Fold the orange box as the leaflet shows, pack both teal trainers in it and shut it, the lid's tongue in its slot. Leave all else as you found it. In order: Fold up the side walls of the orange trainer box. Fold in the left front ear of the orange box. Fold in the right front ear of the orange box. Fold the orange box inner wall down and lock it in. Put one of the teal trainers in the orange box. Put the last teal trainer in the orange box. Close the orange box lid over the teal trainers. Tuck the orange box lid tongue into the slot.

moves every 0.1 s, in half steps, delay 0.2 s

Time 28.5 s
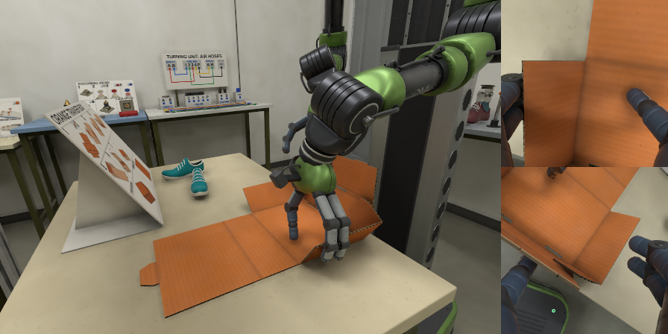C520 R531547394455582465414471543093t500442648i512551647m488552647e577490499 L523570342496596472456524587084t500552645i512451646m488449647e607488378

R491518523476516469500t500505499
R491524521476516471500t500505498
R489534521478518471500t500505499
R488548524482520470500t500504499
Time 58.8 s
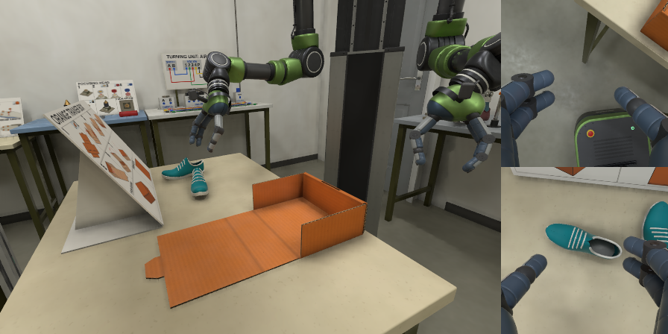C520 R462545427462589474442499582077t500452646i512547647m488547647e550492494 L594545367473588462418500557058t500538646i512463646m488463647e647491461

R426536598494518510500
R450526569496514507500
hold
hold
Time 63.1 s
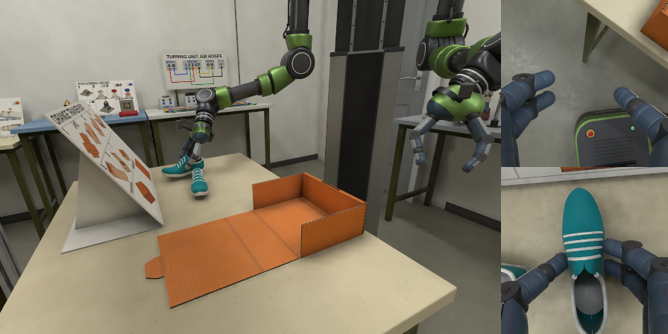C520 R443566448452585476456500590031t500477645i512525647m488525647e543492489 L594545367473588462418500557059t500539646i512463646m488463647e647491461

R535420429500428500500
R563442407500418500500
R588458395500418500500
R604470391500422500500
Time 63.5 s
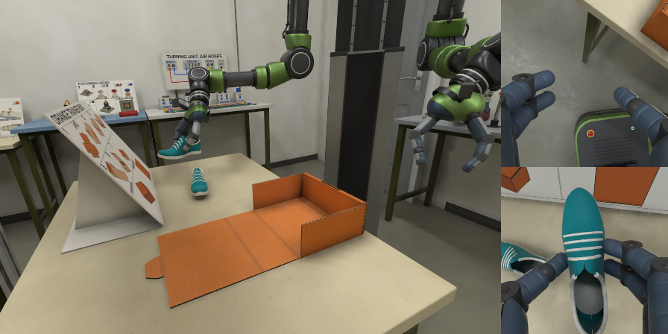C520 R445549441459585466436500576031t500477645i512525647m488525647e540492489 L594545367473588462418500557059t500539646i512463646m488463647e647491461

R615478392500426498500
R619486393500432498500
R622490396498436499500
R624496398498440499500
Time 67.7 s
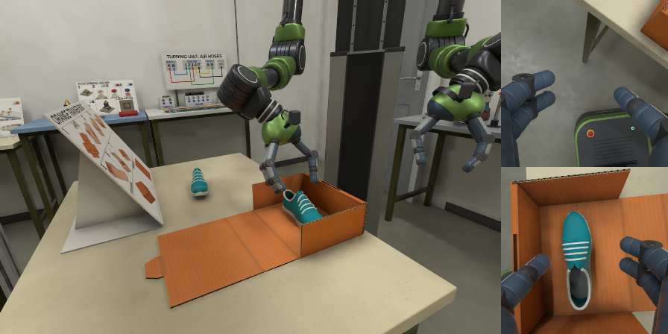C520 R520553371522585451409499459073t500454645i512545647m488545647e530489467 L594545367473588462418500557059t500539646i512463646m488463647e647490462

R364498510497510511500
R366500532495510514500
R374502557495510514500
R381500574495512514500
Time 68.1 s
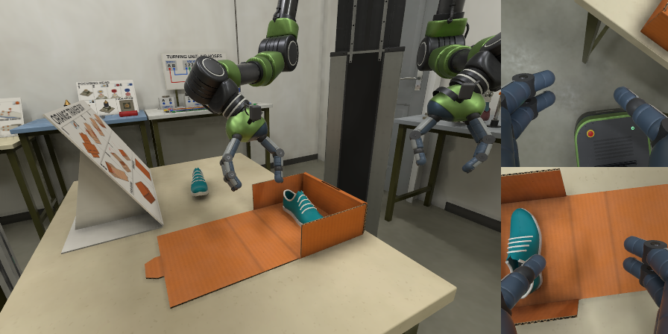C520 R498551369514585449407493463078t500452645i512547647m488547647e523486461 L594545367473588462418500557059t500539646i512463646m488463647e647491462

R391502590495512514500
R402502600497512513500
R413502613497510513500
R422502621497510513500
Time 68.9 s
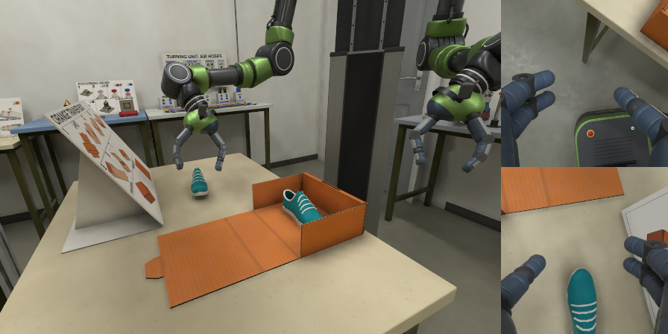C520 R464552403496583444406478475078t500452645i512547647m488547647e521489475 L594545367473588462418500557059t500539646i512463646m488463647e647490462

R488500584501504504500
R496500542
hold
hold
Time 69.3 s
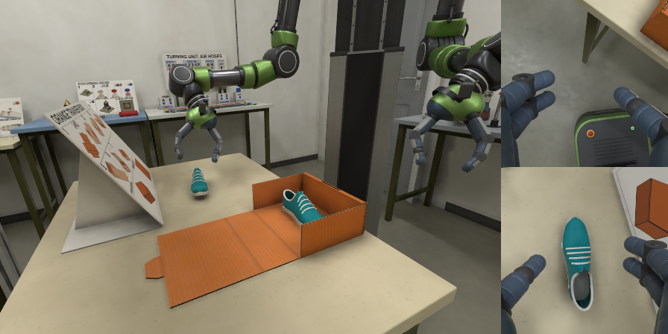C520 R460552421491582443406475479078t500452645i512547647m488547647e527491483 L594545367473588462418500557059t500539646i512463646m488463647e647491462

hold
hold
R498524499502500491500t500505500i500495500m500495500
R493550496504500483500
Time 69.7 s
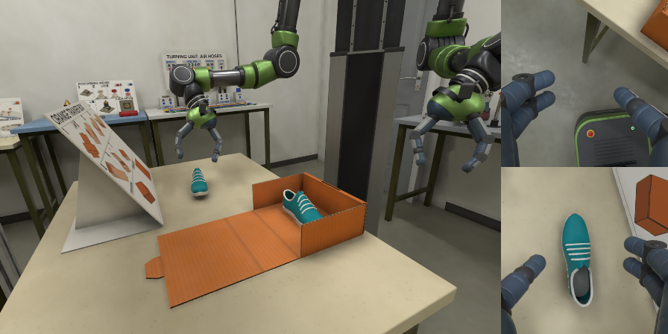C520 R460552422491582444406475479078t500452645i512547647m488547647e527491483 L594545367473588462418500557059t500539646i512463646m488463647e647491461

R492564494505500478500t500505500i500495500m500495500
R495562495505500478500t500505500i500495500m500495500
R498554499505500480500t500505500i500495500m500495500
R500546502504500483500t500505500i500495500m500495500
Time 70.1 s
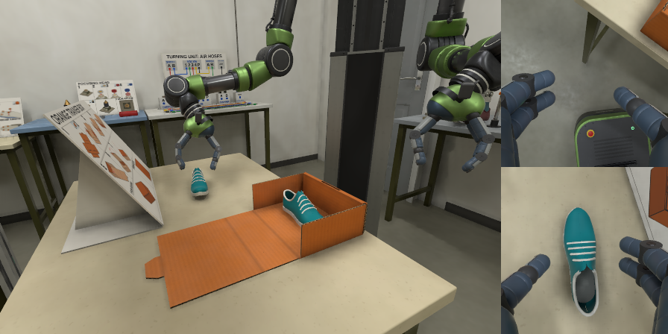C520 R459560421499584445404484478068t500457645i512542647m488542647e521490481 L594545367473588462418500557059t500539646i512463646m488463647e647491462

R500536502503500487500t500505500i500495500m500495500
R500528502503500489500t500505500i500495500m500495500
R500516500t500505500i500495500m500495500
Rt500505500i500495500m500495500
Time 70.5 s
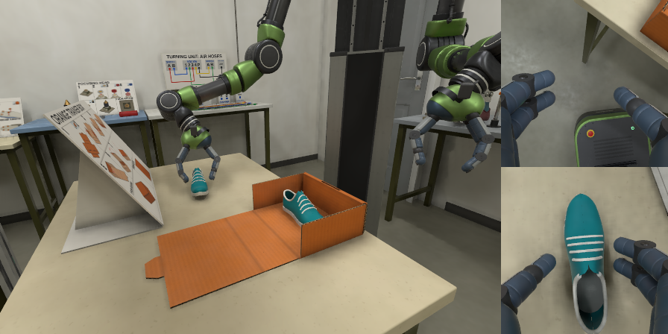C520 R459568421507584447403494478056t500463645i512536647m488536647e512487477 L594545367473588462418500557059t500539646i512463646m488463647e647491462

Rt500505500i500495500m500495500
Rt500505500i500495500m500495500
Rt500505500i500495500m500495500
Rt500505500i500494500m500494500
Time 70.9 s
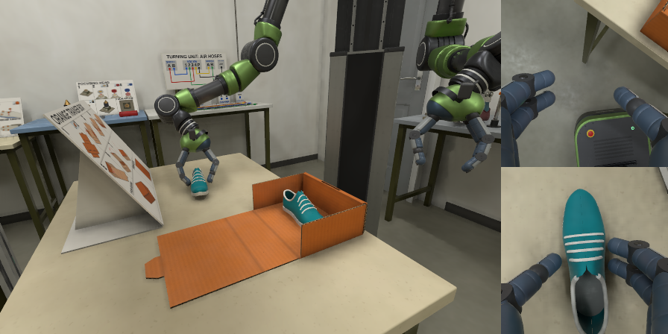C520 R459570420509585448403497478045t500469645i512530647m488531647e509485476 L594545367473588462418500557059t500539646i512463646m488463647e647491462

Rt500505500i500494500m500494500
Rt500505500i500494500m500494500
Rt500503499i500497499m500497499
Rt500509497i500493498m500493498
Rt500515495i500489496m500489496
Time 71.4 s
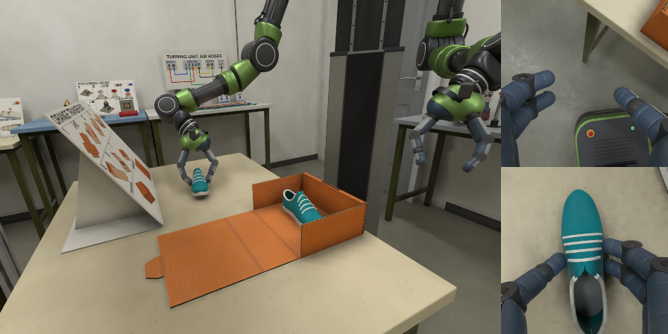C520 R459570421509585448403497478033t500475645i512525647m488524647e509485476 L594545367473588462418500557059t500539646i512463646m488463647e647490462

Rt500516494i500487496m500487496
Rt500516495i500487496m500487496
hold
R504490501499500504500i500487496
R508474500498500509500
R520450491496500517500
R538426472494500524500
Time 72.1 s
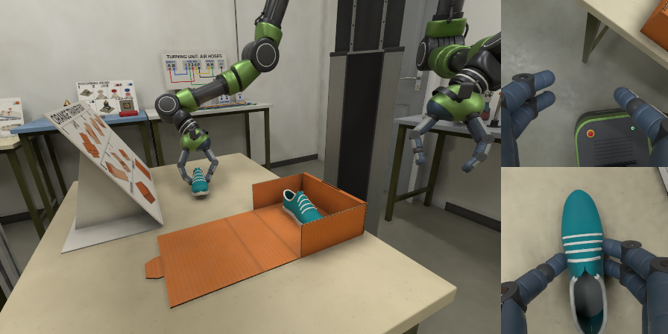C520 R459569421508585447403496478032t500475645i512524647m488524647e509485476 L594545367473588462418500557059t500539646i512463646m488463647e647491462

R548424436493498522500
R539442393497496511500
R528466361498494500500
R528480346500492494500
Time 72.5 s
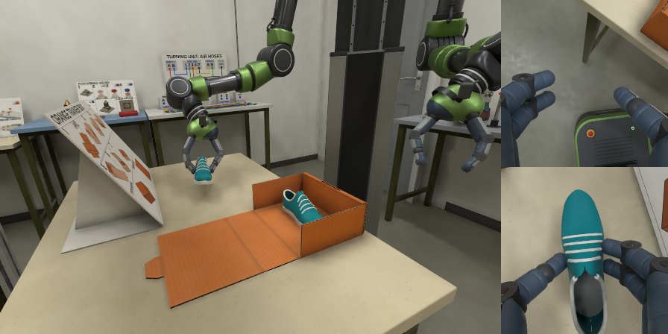C520 R464558414498584446404483478032t500475645i512524647m488524647e522490480 L594545367473588462418500557059t500539646i512463646m488463647e647491462

R541482345502490491500
R556480349502488491500
R576476361501488489500
R595474372503486489500
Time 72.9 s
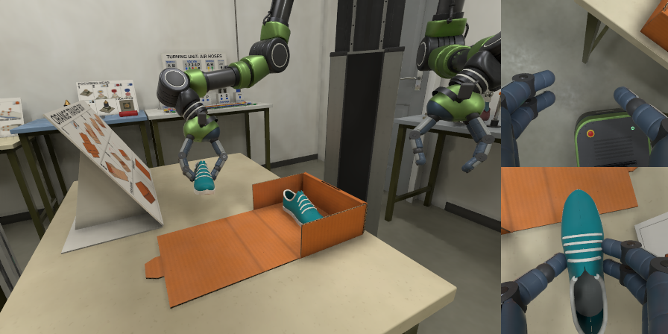C520 R469555388503584447405486473032t500475645i512524647m488524647e516487469 L594545367473588462418500557059t500539646i512463646m488463647e647491461

R613474394503486487500
R630474421503486487500
R638476460503486487500
R636478500503488489500
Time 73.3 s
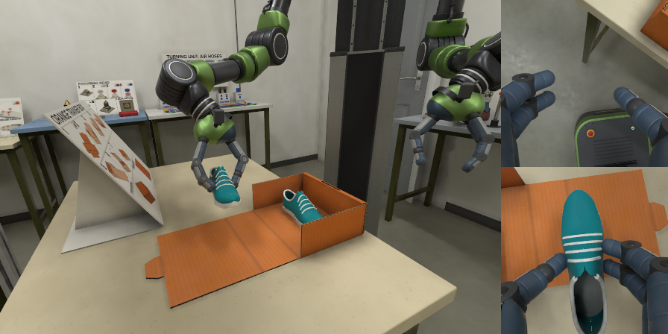C520 R486551366513585449407493465032t500475645i512524647m488524647e513481456 L594545367473588462418500557059t500539646i512463646m488463647e647490462

R609482523502490491500
R566488524
R528494513
hold
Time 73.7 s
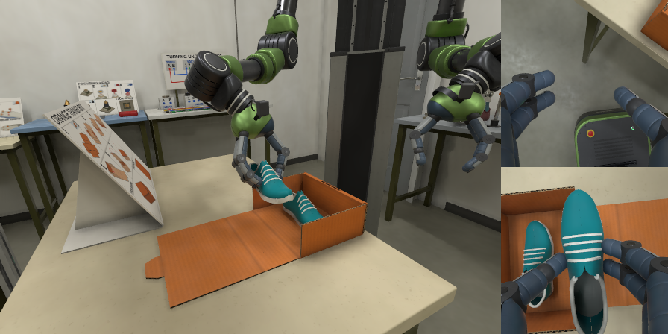C520 R507548365521585452409499459032t500475645i512524647m488524647e522484457 L594545367473588462418500557059t500539646i512463646m488463647e647490462

hold
hold
R498528500
R498558500
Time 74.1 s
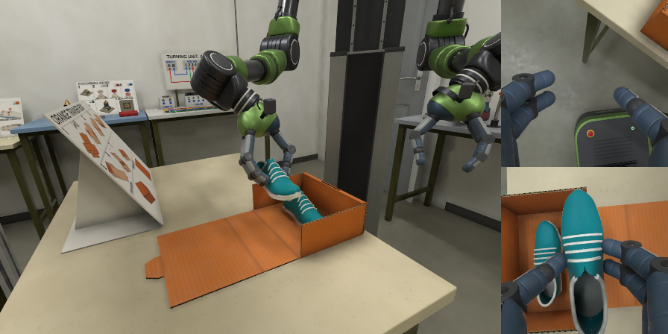C520 R509548366522585452409500458032t500475645i512524647m488524647e524485459 L594545367473588462418500557059t500539646i512463646m488463647e647491462

R498582500
R498584500500500500500
R500572502
R503556503
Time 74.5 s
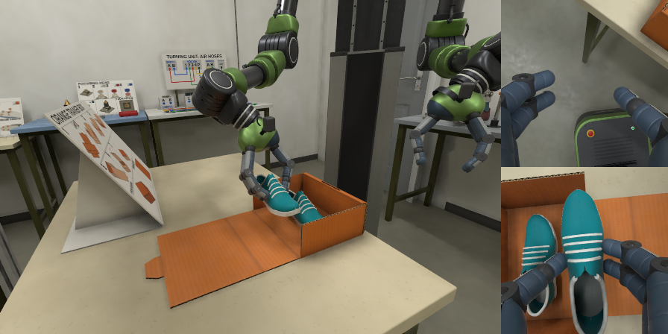C520 R509558365522585452409500458032t500475645i512524647m488524647e522484457 L594545367473588462418500557059t500539646i512463646m488463647e647490462

R510536508
R517522510
R524510514
R529504515
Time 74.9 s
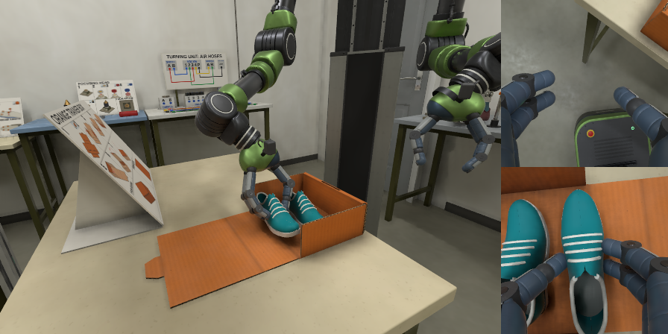C520 R509567366522585452409500458032t500475645i512524647m488524647e520482453 L594545367473588462418500557059t500539646i512463646m488463647e647490462

R526502514
R521504511
hold
hold
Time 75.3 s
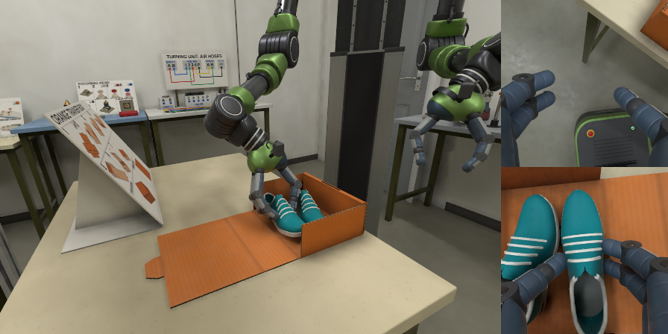C520 R514569368522585452409500458032t500475645i512524647m488524647e523484455 L594545367473588462418500557059t500539646i512463646m488463647e647490462

hold
R502498501
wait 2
Rt500514495
Rt500507498i500494498m500494498
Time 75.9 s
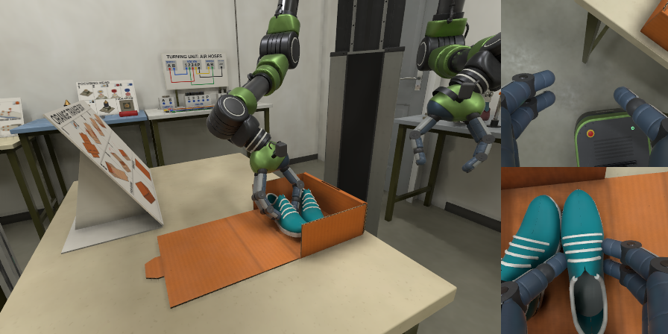C520 R515569368522585452409500458032t500475645i512524647m488524647e523484456 L594545367473588462418500557059t500539646i512463646m488463647e647490462

R498498500t500499500i500501500m500501500
Rt500499500i500502500m500502500
R496492499t500498500i500503500m500503500 L497500503
R494474500t500497500i500503500m500503500 L478502512497508503500
R491450498t500494500i500506500m500506500 L458504521493516506500
R491418498500502500500 L443506527490522509500
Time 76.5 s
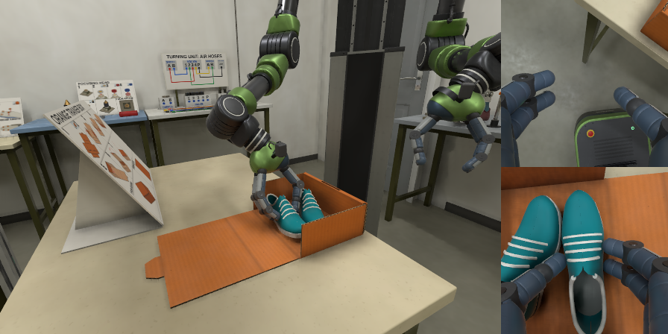C520 R514569368522585452409500458036t500473645i512526647m488526647e523484456 L594545367473588462418500557059t500539646i512463646m488463647e647490462

R485398500497508497500 L438506531490526509500
R469418506493528487500 L436506531488526509500
R447456512488548476500t500499501 L433506530490526509500
R432492516484566469500 L433506530490524509500
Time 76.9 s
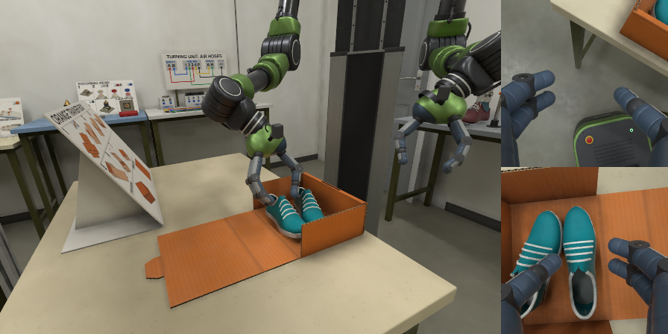C520 R512557367522585451408500460047t500468645i512532647m488532647e525486460 L586546371466585461425500566059t500539646i512463646m488463647e649490462

R423508516481572468500 L433506530490524509500
R424514518481576466500 L435508529488526511500
R426514517481576466500 L436508531490526511500
R426514517481576466500 L435506529490526511500
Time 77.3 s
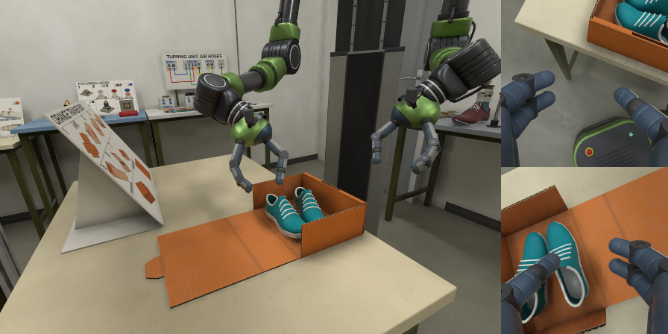C520 R502552369516577438401513491049t500467646i512532647m488532647e526488468 L574547376456581461435501576059t500539646i512463646m488463647e651491460

R428516517481576468500 L435506529490526509500
R428516517483576467500 L435506529490526509500
R427514513481576468500 L435508529490526509500
R427514513481576468500 L435508529490524509500
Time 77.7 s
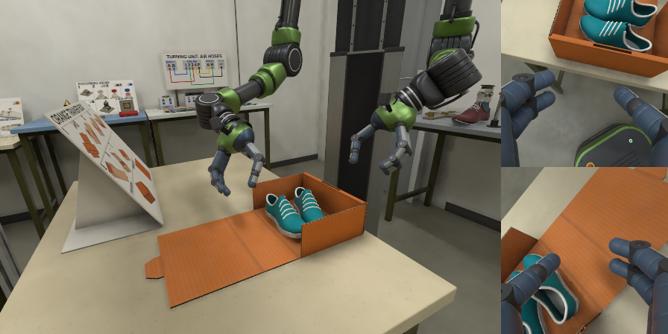C520 R489555371500568427411534531049t500467646i512532647m488532647e528490475 L562548381446576464447503585059t500539646i512463646m488463647e650491456

R429514512481576468500 L435506529490524511500
R433514513484572469500 L439506528490524509500
R441514513485564473500 L444506525490522509500
R461510508489544482500 L463504518493516506500
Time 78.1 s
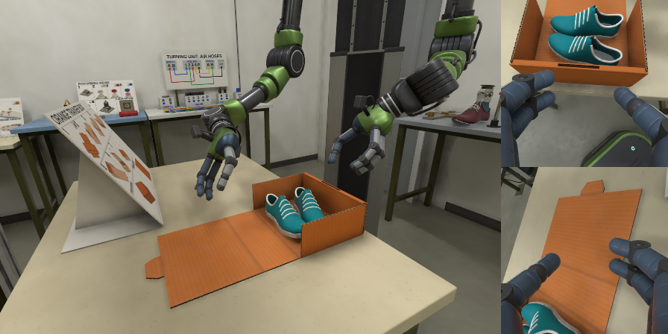C520 R475557373480562424441554560049t500467646i512532647m488532647e531491479 L551550386437571468460506592059t500539646i512463646m488463647e648492451

hold
hold
R500498502 L500498502
hold
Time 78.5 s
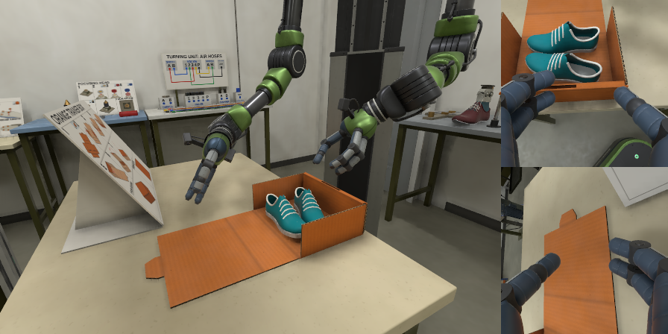C520 R467559375466560428468564569049t500467646i512532647m488532647e532491480 L543550389431567472469509595059t500539646i512463646m488463647e646492448

hold
hold
R503508495 L498532499
R506520490 L493560496
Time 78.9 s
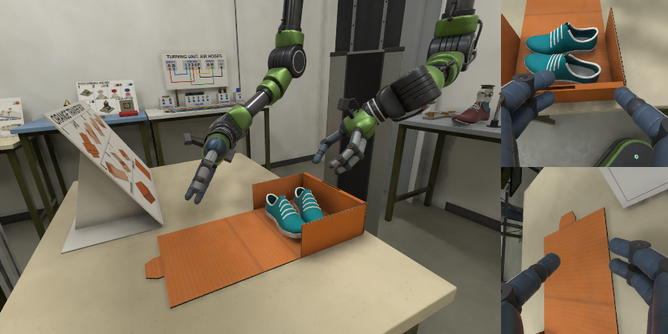C520 R467559375465560428468564569049t500467646i512532647m488532647e532491480 L543550389431567472470508595059t500539646i512463646m488463647e646492448

R509528487 L493566496
R509530487 L495546497
R511532487 L498530500
R509528487 L501522504
